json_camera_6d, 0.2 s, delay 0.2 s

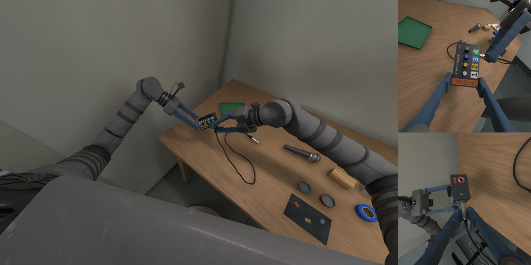R 71 -22 576, -71 16 69, 62 62 48, 11. L -12 -50 636, 77 53 35, -3 59 -81, 59. Camera 1417, 0 -59 -81
{"right": {"position": [0.071, -0.022, 0.576], "rotation": [0.349, -0.767, 0.539, 0.616, 0.621, 0.485], "gripper": 0.011}, "left": {"position": [-0.012, -0.050, 0.636], "rotation": [0.636, -0.612, -0.470, -0.032, 0.588, -0.808], "gripper": 0.059}}

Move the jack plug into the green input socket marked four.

{"right": {"position": [0.073, -0.023, 0.573], "rotation": [0.309, -0.809, 0.501, 0.726, 0.541, 0.425], "gripper": 0.000}, "left": {"position": [-0.011, -0.048, 0.634], "rotation": [0.639, -0.609, -0.470, -0.037, 0.585, -0.810], "gripper": 0.049}}
